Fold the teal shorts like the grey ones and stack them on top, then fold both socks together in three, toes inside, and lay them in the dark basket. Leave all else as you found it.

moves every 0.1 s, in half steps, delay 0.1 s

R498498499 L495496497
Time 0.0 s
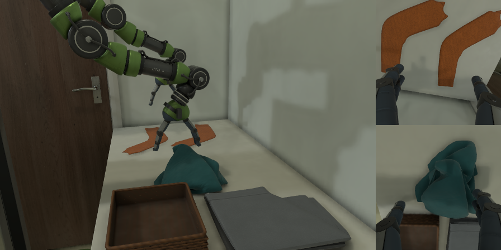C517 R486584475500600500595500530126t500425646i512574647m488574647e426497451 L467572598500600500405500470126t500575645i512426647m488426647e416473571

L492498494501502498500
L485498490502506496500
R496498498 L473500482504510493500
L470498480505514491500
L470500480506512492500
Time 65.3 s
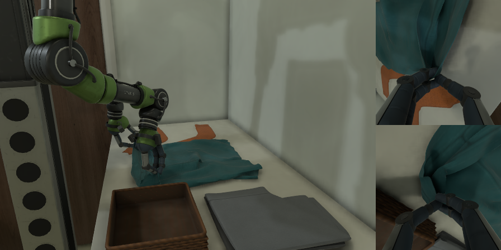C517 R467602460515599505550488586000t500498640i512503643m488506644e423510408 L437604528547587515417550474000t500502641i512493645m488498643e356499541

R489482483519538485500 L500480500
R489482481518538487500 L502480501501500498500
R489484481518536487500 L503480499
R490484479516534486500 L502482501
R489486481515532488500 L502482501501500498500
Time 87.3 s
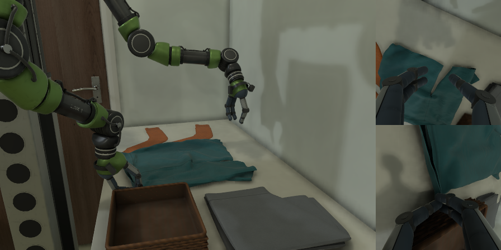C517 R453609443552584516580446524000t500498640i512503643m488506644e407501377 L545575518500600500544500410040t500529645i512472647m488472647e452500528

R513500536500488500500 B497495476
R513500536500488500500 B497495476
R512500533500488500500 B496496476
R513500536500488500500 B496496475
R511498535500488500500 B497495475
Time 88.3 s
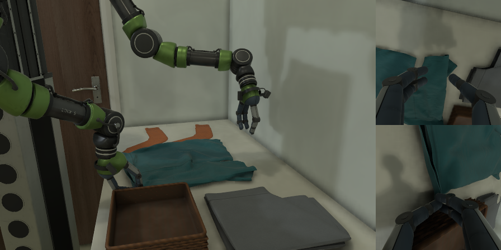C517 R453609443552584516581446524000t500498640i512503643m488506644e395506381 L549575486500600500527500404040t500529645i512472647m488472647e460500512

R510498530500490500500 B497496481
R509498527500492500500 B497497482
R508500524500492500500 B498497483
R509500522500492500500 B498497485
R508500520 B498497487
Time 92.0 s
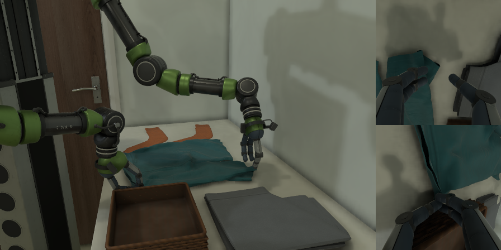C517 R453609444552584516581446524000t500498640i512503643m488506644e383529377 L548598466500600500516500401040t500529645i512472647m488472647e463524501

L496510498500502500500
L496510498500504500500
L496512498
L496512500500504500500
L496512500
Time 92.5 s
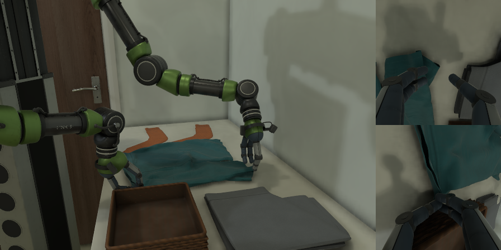C517 R453609444552584516581446524000t500498640i512503643m488506644e383529377 L548600466499600500515500401040t500529645i512472647m488472647e463523501

L496512500500504500500
L496512498
L496512498498504499500
L496514498
L496514500500504500500
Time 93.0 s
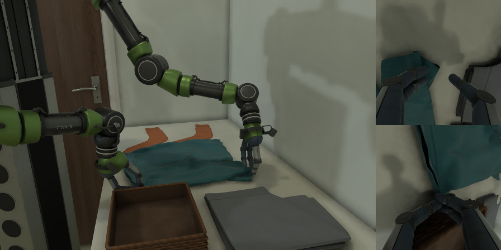C517 R453609444552584516581446524000t500498640i512503643m488506644e383529377 L547603466499600500512500401040t500529645i512472647m488472647e464523501

L496512500
L496512500500504500500
L496512498
L496512498501504498500
L496512498
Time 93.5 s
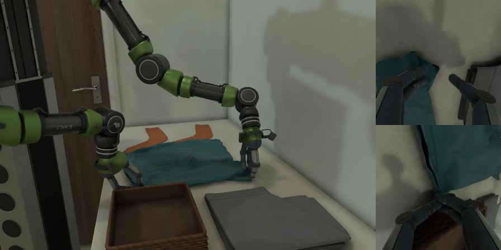C517 R453609444552584516581446524000t500498640i512503643m488506644e383529377 L547606466499600500510500400040t500529645i512472647m488472647e465522501

L496512498500504500500
L496512498
L496512498498504499500
L496512500
L496512500
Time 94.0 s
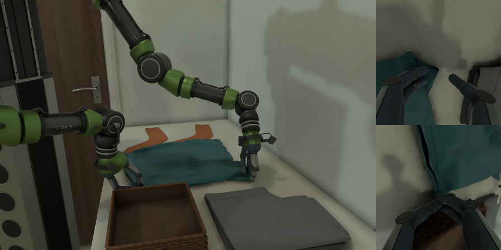C517 R453609444552584516581446524000t500498640i512503643m488506644e383529377 L546609465500600500507500400040t500529645i512472647m488472647e467521500

L496512500500502500500
L496512498500504500500
L498510499
L498510499
L497510501
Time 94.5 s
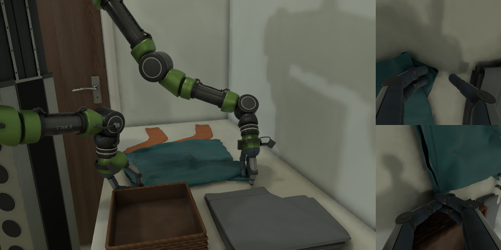C517 R453609444552584516581446524000t500498640i512503643m488506644e383529377 L546612465500600500505500400040t500529645i512472647m488472647e468520500

L497510501
L497510501
L497512501
L497498501
hold
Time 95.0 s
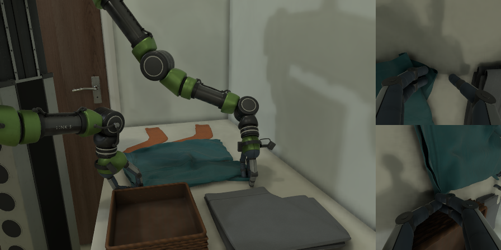C517 R453609444552584516580446524000t500498640i512503643m488506644e383529377 L546613465500600500505500400040t500529645i512472646m488472646e470519499

hold
hold
hold
hold
hold
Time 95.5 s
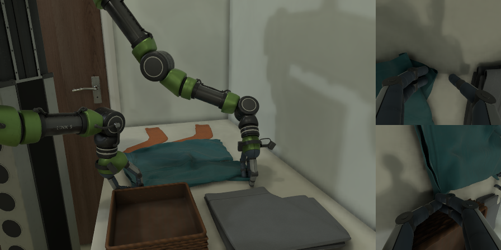C517 R453609444552584516581446524000t500498640i512503643m488506644e383529377 L546613465500600500505500400040t500529645i512472646m488472646e469520500

L498502499m500500501
hold
L497504501i500500501
L497504501t500498500i500501500m500502500
Lt500493498i500505499m500506499
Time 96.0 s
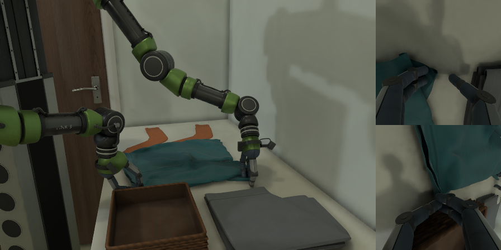C517 R453609444552584516581446524000t500498640i512503643m488506644e383529377 L546613465500600500505500400040t500529645i512472647m488472647e470519499

Lt500498500i500501500m500501500
Lt500493498i500506499m500507499
Lt500501501i500500501m500501501
Lt500495499i500503499m500504499
Lt500502501i500500501m500500501
Lt500496499i500503500m500504499
Lt500501501i500499501m500500501
Lt500497500i500502500m500502500
Lt500489497i500508498m500508498
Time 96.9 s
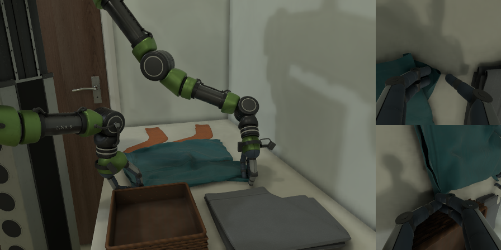C517 R453609444552584516581446524000t500498640i512503643m488506644e383529377 L546614465500600500505500400027t500522644i512478646m488478646e470519499

Lt500499500i500500501m500500501
Lt500495498i500504499m500505499
Lt500504502i500497502m500497501
L497502501t500496500i500502500m500503500
Lt500491498i500506499m500507499
L497504501t500500501i500502501m500502501
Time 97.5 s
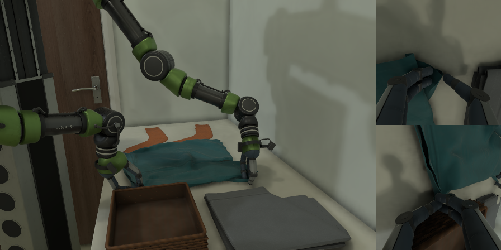C517 R453609444552584516581446524000t500498640i512503643m488506644e383529377 L546614465500600500505500400020t500518644i512481645m488481645e470519499

Lt500497499i500503500m500503500
Lt500493498i500506499m500506499
Lt500490496i500507498m500507498
Lt500488495i500509497m500509497
Li500508498m500508498
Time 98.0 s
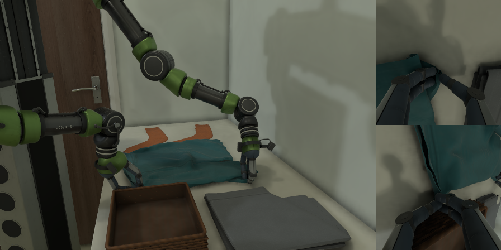C517 R453609444552584516581446524000t500498640i512503643m488506644e383529377 L546614465500600500505500400003t500508642i512489644m488488644e470519499

Lt500488494i500510496m500510496
L498502499i500511496
Lt500489495i500510497
Li500509497m500507497
Lt500486493i500512495m500510496
Lt500485492i500513494m500512495
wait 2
L497504501i500513495
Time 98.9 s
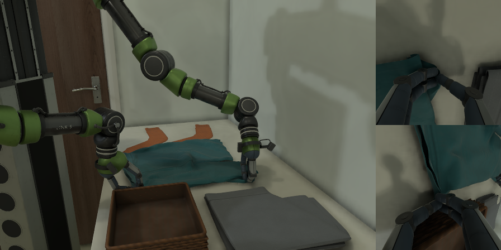C517 R453609444552584516581446524000t500498640i512503643m488506644e383529377 L546614465500600500505500400000t500505641i512491644m488492643e470519499

hold
L497502501
hold
hold
Li500513495
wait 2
R500496500500498500500 L502500496500498500500
R500494500 L505498494499496497500t500485492
R498492499498496499500 L509494491497494496500
R497492501498494499500 L510492489498492495500i500513494m500512495
R497490501498494499500 L510488489498492495500
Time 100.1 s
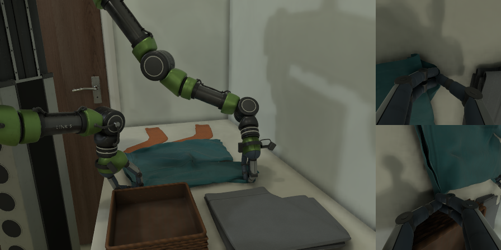C517 R453609444551584516580446525000t500498640i512503643m488506644e383529377 L547614464501600500507499400000t500504641i512492644m488492643e470519499

R497490501498494499500 L510488489498492495500
R498488499498494499500 L511486488498492495500i500513494m500513495
R498488499498492499500 L514486487496492494500
R500486500498492499500 L514486485497490492500
R498484499498492499500 L514486485497490492500t500485492
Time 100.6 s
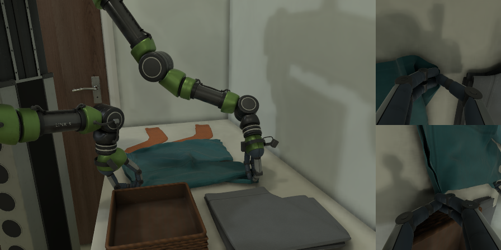C517 R453606444551584518578446530000t500498640i512503643m488506644e383529377 L550611461505600498513498401000t500504641i512492644m488492644e468520499

R497484501498492499500 L516482481497488492500
R497482501498490499500 L517480480497488492500
R497482501498488499500 L520480479496486491500i500513494
R498480499498488499500 L520480479497486489500
R496478498498488499500 L519480476497484489500
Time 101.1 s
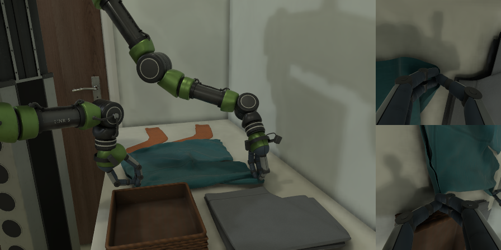C517 R453603444550584521576446537000t500498640i512503643m488506644e382529376 L554608457511599497521495402000t500504641i512492644m488492644e467521497

R497476496496486498500 L519478476495486488500
R498476495496484498500 L520478474494486490500
R499474493496480498500 L520478474492488489500
R500472491496480498500 L521476473492488489500
R501472489496478498500 L519476472492488489500
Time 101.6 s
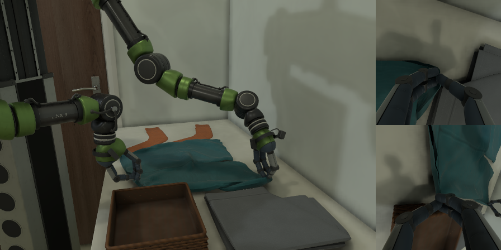C517 R453598443548584525570446546000t500498640i512503643m488506644e380528375 L559604451519598495531489406000t500504641i512492644m488492644e465521496

R500472487496480498500 L518476473492488489500
R499472484496480498500 L518476473492488489500
R500474482496480498500 L518478473492488489500
R502476483496480498500 L516480472492490489500
R502480483496480500500 L514480473492490489500
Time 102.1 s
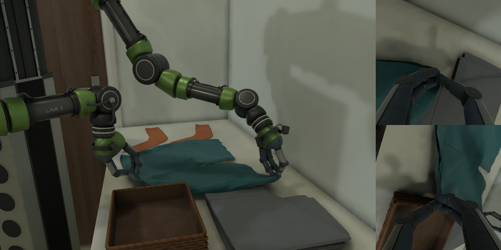C517 R453592440545584530561447558000t500498640i512503643m488506644e376527375 L564599445528596491539481410000t500504641i512492644m488492644e464522494

R501482485496482500500 L513482475494492490500
R501484485496482500500 L510484476495492493500
R501484485496482500500 L510486476495494493500
R502486483496484500500 L509486478495494493500
R501488485497486501500 L508488480
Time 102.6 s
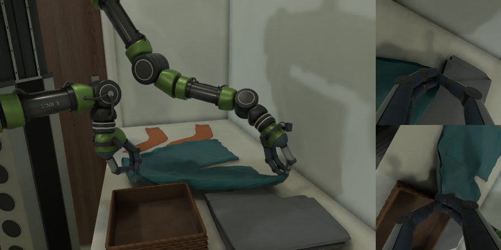C517 R454588437540585534552449568000t500498640i512503643m488506644e373526376 L567595439535593489543474413000t500504641i512492644m488492644e464521492

R501490485498488499500 L509488482496496495500
R502490487498488499500 L506490483496496495500
R502492487498488499500 L506490485496496494500
R501492489497488501500 L505490487498496495500
R501492489497490501500 L505492487497496496500
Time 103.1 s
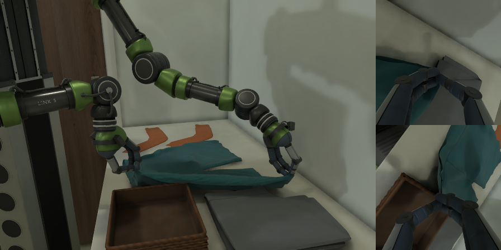C517 R454586433536586536545450574000t500498640i512503643m488506644e370525379 L569593435538592487544470416000t500504641i512492644m488492644e465520490

R501494489498492499500 L504492488
R503494490498492499500 L503494490497498496500
R500496491498492499500 L503494490497498496500
R500496496
hold
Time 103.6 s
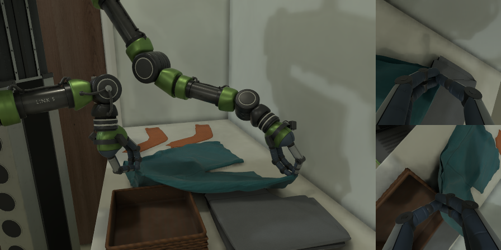C517 R455585431533586538540451578000t500498640i512503643m488506644e368525381 L570592432541590487545467417000t500504641i512492644m488492644e465520489

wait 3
R497498501
hold
hold
R496498503
L497494501
R495496504498496499500 L497486505
R495494506498492499500 L495476509
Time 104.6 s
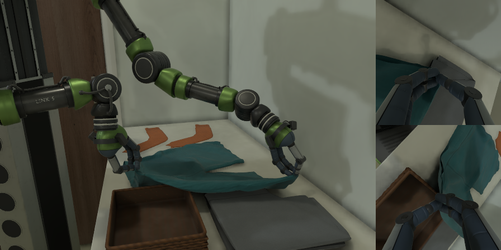C517 R455584431533587538538451578000t500498640i512503643m488506644e368525381 L571591432541590486545467417000t500504641i512492644m488492644e465520489

R495492509496490498500 L495468511502498501500
R495490509497488496500 L494466512
R495490509497488496500 L494466515
R495490509497488496500 L494466517503498499500
R495490509496488498500 L494464517
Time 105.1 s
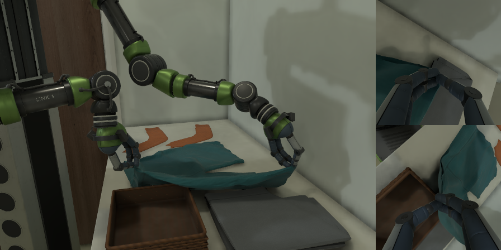C517 R454583432531587539531452582000t500498640i512503643m488506644e369525379 L570585434541590488546468417000t500504641i512492644m488492644e462522491

R495490511496486498500 L494464517
R495490511497486496500 L493464519502498501500
R494490512497486496500 L493462519
R494490512497484496500 L492460520502498501500
R493488514497484496500 L491460522502498501500
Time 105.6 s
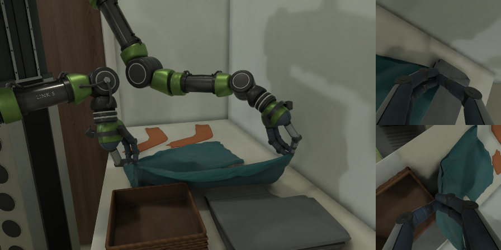C517 R454581434530587540522453586000t500498640i512503643m488506644e371525377 L569578438541591489547469418000t500504641i512492644m488492644e459524493

R494488515496482495500 L492458525
R494488517496482495500 L491458527502498501500
R494488517495482497500 L489460530503498499500
R491488518495480497500 L488460532504498500500i500514494
R493490519496480495500 L487460534
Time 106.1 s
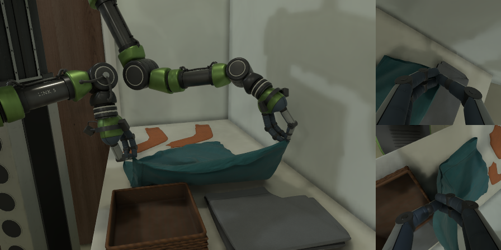C517 R452578438526588541508456590000t500498640i512503643m488506644e373525375 L567569444541591491549470418000t500504641i512492644m488492644e456526496

R492490520496478495500 L486460536504498502500
R491490522496478495500 L484462539504496502500m500513494
R491490522496476495500 L485462542504496500500t500484491
R490490524494476495500 L484462548504496500500
R491490527494476495500 L482464552505498498500
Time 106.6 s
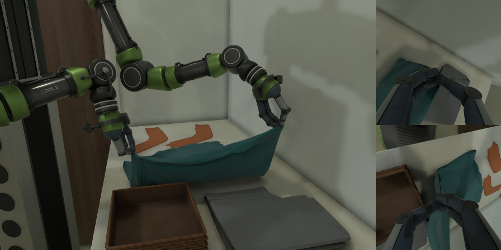C517 R451576442522588542491459591000t500498640i512503643m488505644e377526373 L564560452541591495550473418000t500504641i512492644m488492644e452528498

R489490530494476495500 L480462557505496498500
R488490532496474495500 L480462561505496498500
R488490532495474493500 L477462567505496498500
R487490534495474493500 L477464571507496499500
R486492536495472493500 L472466576507496499500
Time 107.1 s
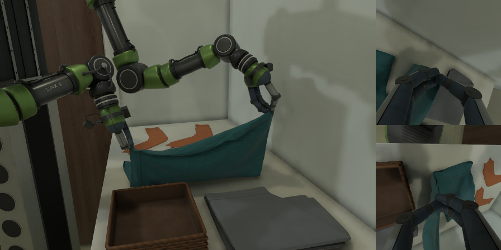C517 R449574449518589541472464589000t500498640i512503643m488505644e383527372 L560552466542591499552475418000t500504641i512492644m488492644e448530502

R485492537494472495500 L473468578507496499500
R487492538494472495500 L472470580507496499500
R486492540494472495500 L473474583507496499500
R485494542494470495500 L472480585508494497500
R485496542494470495500 L470488584
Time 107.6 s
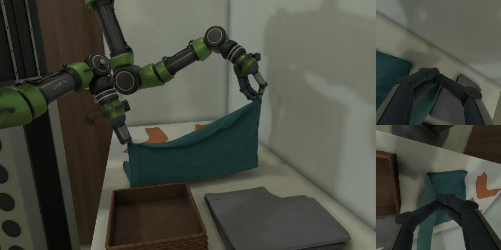C517 R446573457513591540452470582000t500498640i512503643m488505644e389529374 L554546483543590505554479419000t500504641i512492644m488492644e443532507

R484498544494472495500 L470494584504496500500
R483502545494476495500 L470500584501498503500
R482504547494478495500 L472506585
R483508550494480495500 L471514586498498504500
R483510550496480495500 L470520588498498504500
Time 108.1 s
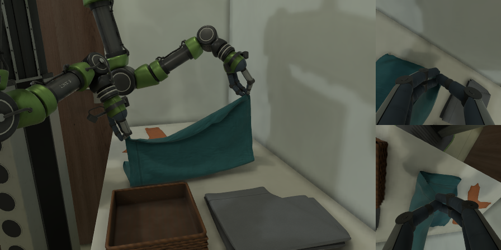C517 R443573467509592538435477572000t500498640i512503643m488505644e396532379 L548546502542590508556481419000t500504641i512492644m488492644e436533511

R483514550495480497500 L470524588497500505500
R483514550495480497500 L472528585497500505500
R483516550493480496500 L473528583
R482518547495480497500 L473530578496498503500
R483518545496480495500 L473532574496498503500
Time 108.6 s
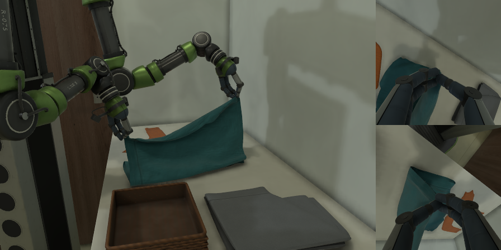C517 R440576477506594535425481564000t500498640i512503643m488505644e400534387 L543551519539592506557481420000t500504641i512492644m488492644e432534514

R484518539496482495500 L476534569495498504500
R485518537496484495500 L477534562495500504500
R486522536495486497500 L479538559495500504500
R487524534495486497500 L480542557495500502500
R488526532493486496500 L481548555492500503500
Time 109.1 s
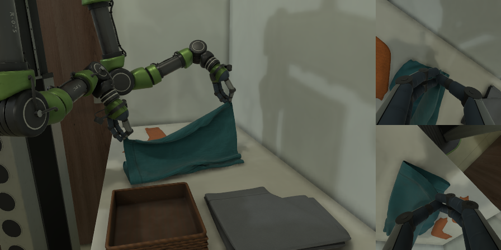C517 R436581487504595531416487553000t500498640i512503643m488505644e403534394 L537560536536593502558479421000t500504641i512492644m488492644e430534515

R487526529495486497500 L482550552492500503500
R487528529495488497500 L482552547492500503500m500514494
R489528526495488497500 L483554543495500502500
R490528524495488497500 L485552537495500502500
R489528521495488497500 L487550534495500502500
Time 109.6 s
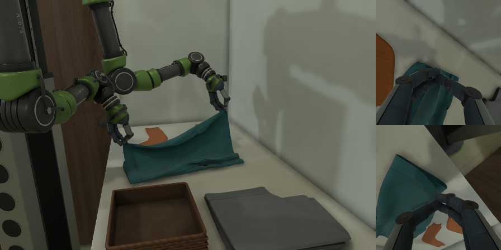C517 R434588494504596527411491545000t500498640i512503643m488505644e404535401 L534572547535594496558475422000t500504641i512492644m488492644e431534518

R491528518496490498500 L489548530495500502500
R492526516496490498500 L488548528494500504500
R493524514496492498500 L490544524494500504500
R493522514496492498500 L491542522494500504500
R494522512495494497500 L491540518495502502500
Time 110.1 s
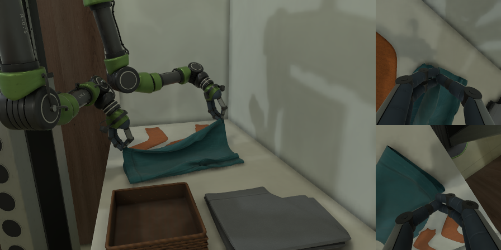C517 R433594498503597523408494538000t500498640i512503643m488505644e405535406 L532583554533594491558473424000t500504641i512492644m488492644e433533521

R494522512496494495500 L492538516495502502500
R495522511 L492538516495502502500
R495522509496496498500 L493536514495500502500
R495520509496496498500 L494536512495500502500
R495520506496494498500 L495534511495500502500
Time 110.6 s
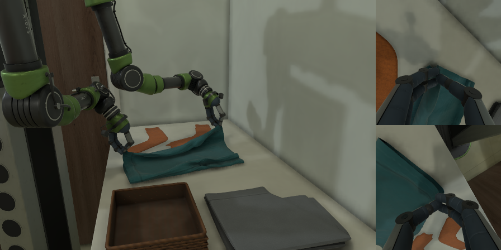C517 R432599501504598520406497535000t500498640i512503643m488505644e405534410 L531592558531594487558470424000t500504641i512492644m488492644e436532524

R495520506496494498500 L495532511
R495520504 L495530509496500503500
R496518507496496498500 L495530506496500503500
R496518507 L495530506496502503500
R497518505496496498500 L495530506497502501500
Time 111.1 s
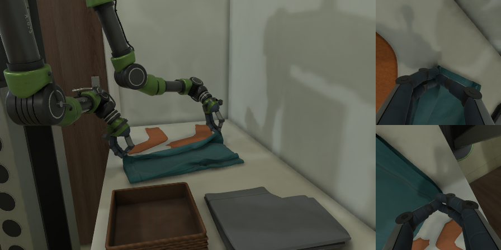C517 R432604503505598518405499532000t500498640i512503643m488505644e405534413 L530600560530594483558468425000t500504641i512492644m488492644e439531528

R496516503 L495526506497502501500
L496516503497500501500
R497504501
R498500499501498498500
hold
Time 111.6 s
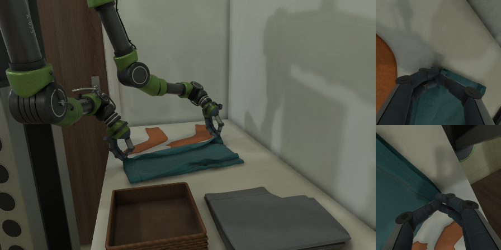C517 R431606504505598517405500530000t500498640i512503643m488505644e405534415 L529604561529594481558467425000t500504641i512492644m488492644e442530530

hold
R498500499500500500500
hold
hold
L499498497
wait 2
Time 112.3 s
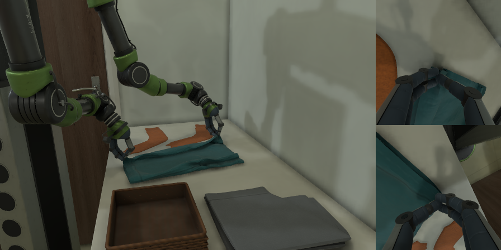C517 R431606504505598517404500530000t500498640i512503643m488505644e405534415 L530605561529594481558467425000t500504641i512492644m488492644e442530530

hold
R497496496 L498490495
R497492496502502501500 L500482491501500498500
R498490495 L500474487
R499490493 L500472487503500499500
R501488494502502501500 L502472487503500499500
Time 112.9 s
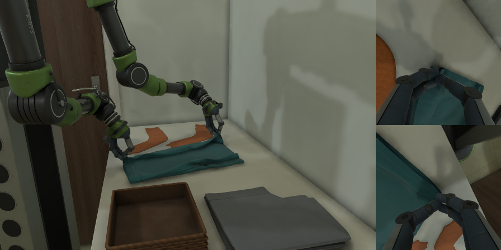C517 R431605503505598517405500530000t500498640i512503643m488505644e405534414 L530602560529594482558467425000t500504641i512492644m488492644e440530529

R501488494 L503472486503500499500
R501488494503502499500 L504470484
R499488493503502499500 L503468481503500499500
R499486493503504499500 L503468481504500497500
R500486491502504501500 L504468479
